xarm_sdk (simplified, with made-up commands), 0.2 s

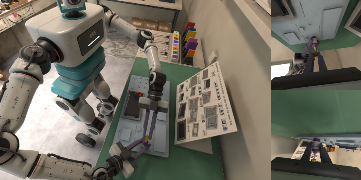R 534 -263 839, 47 81 -36, -87 50 0, 29. L 532 -256 914, 13 -77 -63, 99 17 0, 16. Base. Camera 530 -505 1505, -18 62 -77, 93 35 6
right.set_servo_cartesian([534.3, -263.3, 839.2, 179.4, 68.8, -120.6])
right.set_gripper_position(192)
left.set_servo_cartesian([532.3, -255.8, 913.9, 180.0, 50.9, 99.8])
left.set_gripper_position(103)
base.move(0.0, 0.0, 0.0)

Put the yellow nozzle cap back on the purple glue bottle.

right.set_servo_cartesian([534.5, -263.4, 839.3, 179.6, 68.8, -120.5])
right.set_gripper_position(175)
left.set_servo_cartesian([532.0, -254.4, 904.2, 180.6, 54.6, 100.2])
left.set_gripper_position(64)
